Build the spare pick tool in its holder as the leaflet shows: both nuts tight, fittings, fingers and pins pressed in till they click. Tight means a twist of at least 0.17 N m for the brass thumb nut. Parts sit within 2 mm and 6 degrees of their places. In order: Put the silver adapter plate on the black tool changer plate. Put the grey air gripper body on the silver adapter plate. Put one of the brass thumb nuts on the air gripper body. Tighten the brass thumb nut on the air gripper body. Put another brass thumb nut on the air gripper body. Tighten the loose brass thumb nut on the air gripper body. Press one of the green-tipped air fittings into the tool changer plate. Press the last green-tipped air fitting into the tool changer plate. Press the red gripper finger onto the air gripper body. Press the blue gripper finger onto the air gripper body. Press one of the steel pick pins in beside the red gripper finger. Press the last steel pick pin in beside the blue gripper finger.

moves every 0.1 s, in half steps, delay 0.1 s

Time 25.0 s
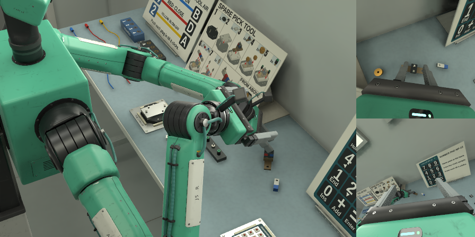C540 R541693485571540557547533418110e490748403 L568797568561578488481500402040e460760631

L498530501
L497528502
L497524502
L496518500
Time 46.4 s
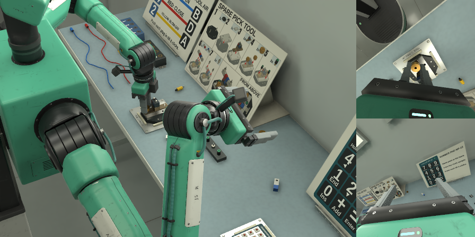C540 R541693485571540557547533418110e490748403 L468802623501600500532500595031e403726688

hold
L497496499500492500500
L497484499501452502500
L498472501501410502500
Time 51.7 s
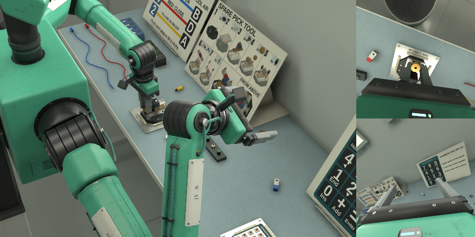C540 R540693485571540557547533418110e490748403 L468802623500600500451500587023e403726688

L497500499500616500500
L497500499500592500500
L497500499500544500500
hold
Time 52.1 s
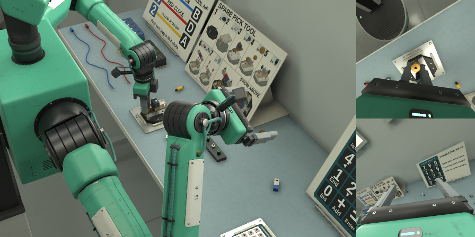C540 R541693485571540557547533418110e490748403 L468802623500600500530500595023e405722688

hold
L499498498500500500510
L499498498500500500505
hold
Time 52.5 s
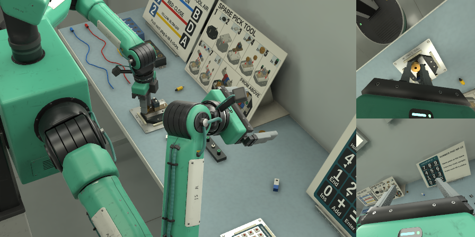C540 R541693485571540557547533418110e490748403 L468802623500600500532500595033e405722688

L498500501
L498498501500492500500
L497486502500452500500
L498474501500410500500
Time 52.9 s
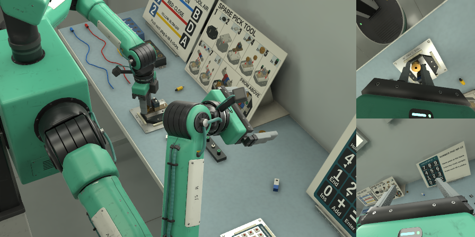C540 R541693485571540557547533418110e490748403 L468801622500600500526500597028e405723688

L498472501500390500500
L497478499500386500500
L496482500500384500500e499502498
L497484499500382500500
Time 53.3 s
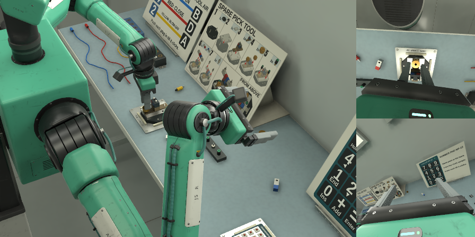C540 R541693485571540557547533418110e490748403 L468797623500600500458500591028e403724688

L498490501500384500500
L498496501500384500500
L498500501502384499500
L498500501502384499500
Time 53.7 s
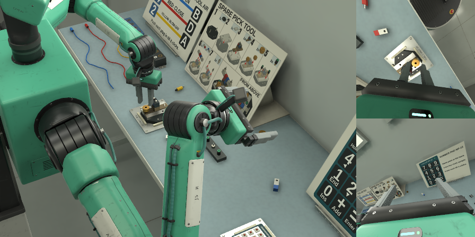C540 R541693485571540557547533418110e490748403 L468794623500600500401500516028e402727688

L497500499500384500500e497510499
L498498501500386500500
L496498500500386500500
L496500500502384499500
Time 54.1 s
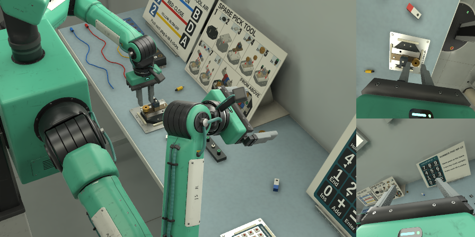C540 R541693485571540557547533418110e490748403 L468795623499600500423500436028e401730688

L498500501502384499500
L500500500502386499500e501514497
L497506499500384500500
L497512499499386498500
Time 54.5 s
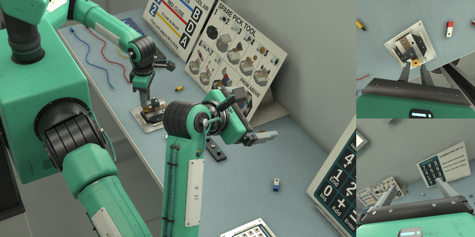C540 R541693485571540557547533418110e490748403 L468795623500600500497500400028e400733687

L497516499502384499500e496520498
L498518501502384499500
L498522501500384500500
L498524501500392500500
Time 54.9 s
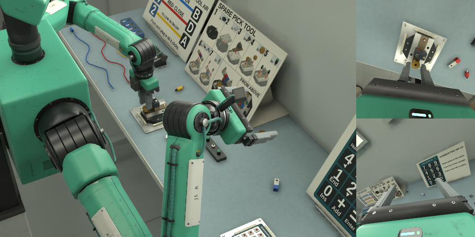C540 R541693485571540557547533418110e490748403 L468799623500600500574500433028e399738686

L498516501502432499500
L497506499502474499500
L497500499500496500500
L497498499
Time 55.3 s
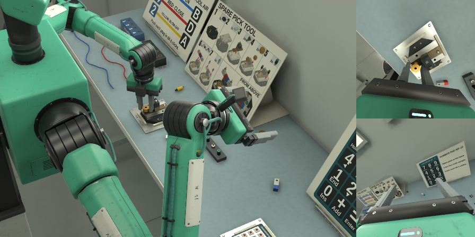C540 R541693485571540557547533418110e490748403 L468802623500600500595500469028e398741685

hold
L498498501500502500472
hold
hold
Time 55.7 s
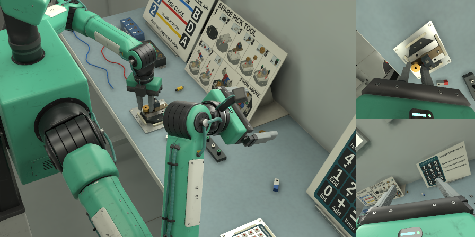C540 R541693485571540557547533418110e490748403 L468802623500600500595500468023e399741685

hold
L497498499500506500500
L497500499500546500500
L497500499499590498500e505482504
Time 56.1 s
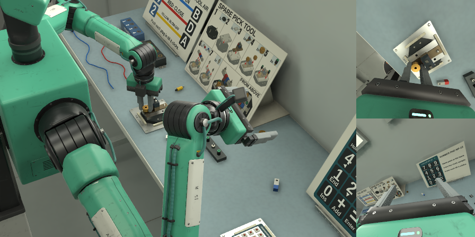C540 R541693485571540557547533418110e490748403 L468802623500600500589500455023e399741686

L497500499500612500500
L497500499500614500500
L497500499498616501500e508478505
L497500499498616501500
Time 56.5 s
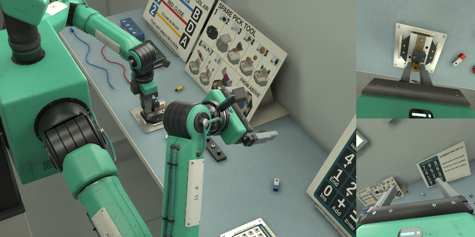C540 R541693485571540557547533418110e490748403 L468802623500600500526500403023e400736687

L497500499498616501500
L497500499498614501500
L497500499498614501500e508478505
L497498499498616501500
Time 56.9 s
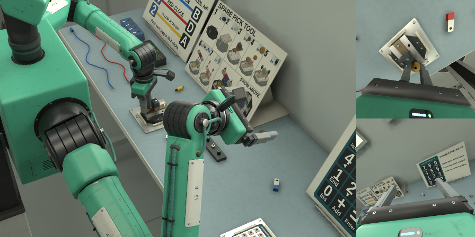C540 R541693485571540557547533418110e490748403 L468802623500600500444500417023e402732687

L497498499498616501500
L497500499498616501500
L497500499498614501500
L498500501498616501500e510480501
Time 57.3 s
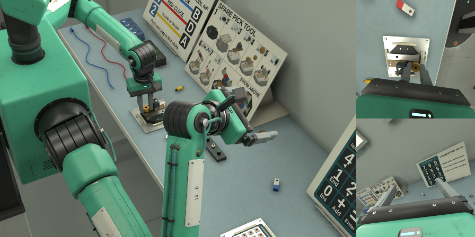C540 R541693485571540557547533418110e490748403 L468802623500600500401500488023e403729688

L498498501500614500500
L498498501500614500500
L497498499500616500500
L499500498500616500500e512482500
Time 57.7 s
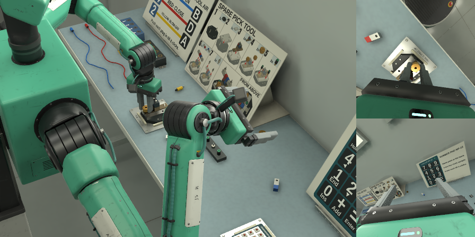C540 R541693485571540557547533418110e490748403 L468802623500600500426500567023e404725688

L499500498500616500500
L499500498500618500500
L499500498500614500500e513478499
L499500498500606500500
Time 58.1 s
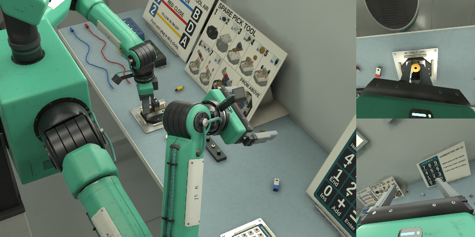C540 R540693485571540557547533418110e490748403 L468802623500600500492500600023e405723688

L499500498500568500500
L499500498500526500500
hold
hold
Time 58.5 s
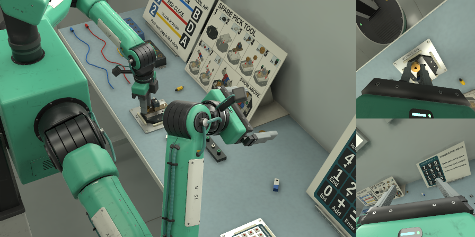C540 R541693485571540557547533418110e490748403 L468802623500600500532500595023e406720688

L499498498500500500510
L499498498500500500505
hold
hold
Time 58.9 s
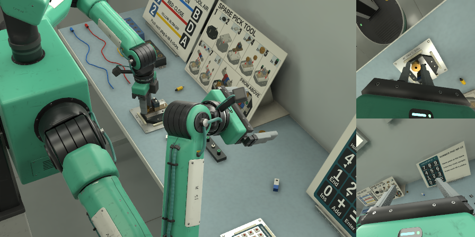C540 R541693485571540557547533418110e490748403 L468802622500600500533500595028e407720688

L497492502500474500500
L497480502500428500500
L497474499500396500500
L497476499500386500500
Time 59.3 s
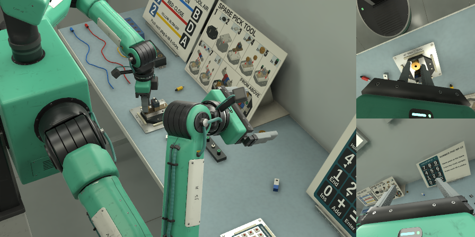C540 R541693485571540557547533418110e490748403 L468798623500600500488500599028e405720688

L497480499500384500500e496504500
L498482501500384500500e497504499
L498486501500384500500e497506499
L496494500500386500500e496514498
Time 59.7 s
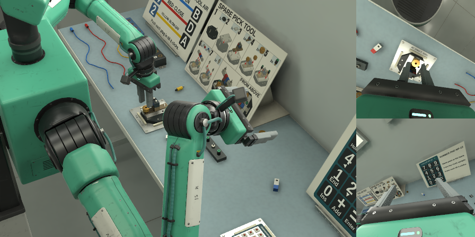C540 R541693485571540557547533418110e490748403 L468795623500600500417500556028e404721689

L497498499502384499500
L498500501502386499500
L498500501500386500500e497514499
L498500501500384500500
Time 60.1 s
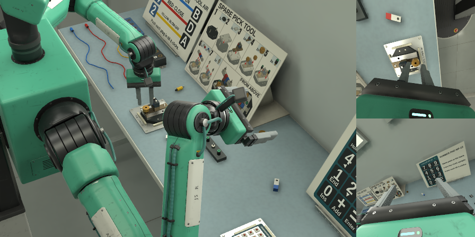C540 R541693485571540557547533418110e490748403 L468795623500600500401500485028e403724688

L498498501500384500500
L497498499502384499500e497512499
L496500500502384499500
L497500499501384497500
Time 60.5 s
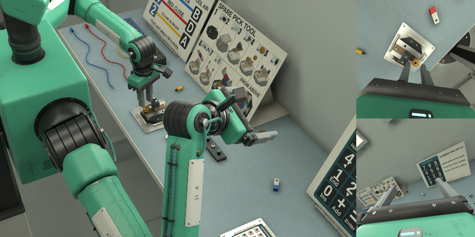C540 R541693485571540557547533418110e490748403 L468795623500600500456500410028e402728688

L498504501499384498500e496512498
L498508501500384500500
L498514501500384500500
L497518499500384500500
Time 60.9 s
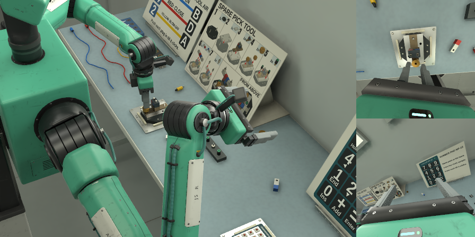C540 R541693485571540557547533418110e490748403 L468796623500600500529500404028e401730688

L497520499502384499500
L498524501502384499500e499526494
L498520501500410500500e498516497
L498510501500456500500e499508498
